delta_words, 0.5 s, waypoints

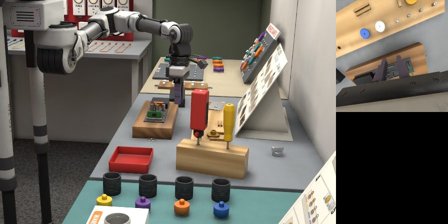R 47 434 1625, 0 100 1, -24 1 -97, 25. Base. Camera 1405, 1 28 96, 100 -2 0

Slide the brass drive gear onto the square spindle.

R right 96 down 16 near 97 cw 12 tipright 1 open 6 B500500500
